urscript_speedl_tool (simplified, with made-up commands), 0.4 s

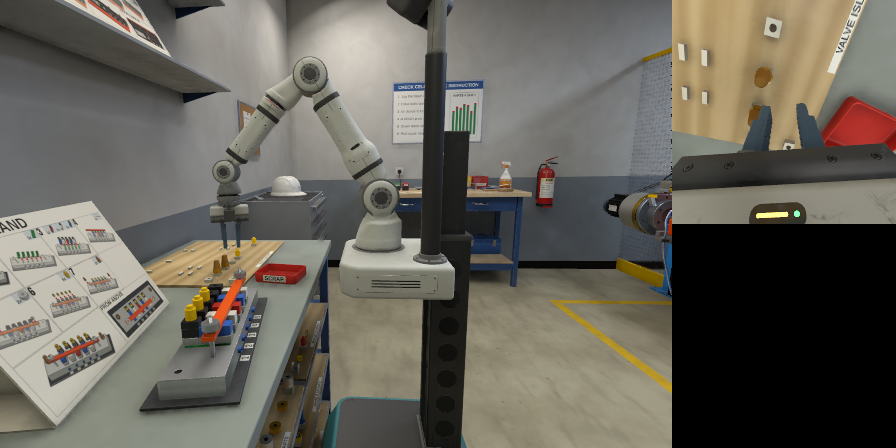R -330 250 1078, 0 100 0, 96 0 27, 28. Base. Camera 347, 0 18 98, 100 2 0

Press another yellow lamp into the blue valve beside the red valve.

speedl(in_tool([0.235, 0.021, 0.030, 0.00, -0.02, 0.02]), a=5)
rq_move(191)
set_base([0.000, 0.000, 0.000])
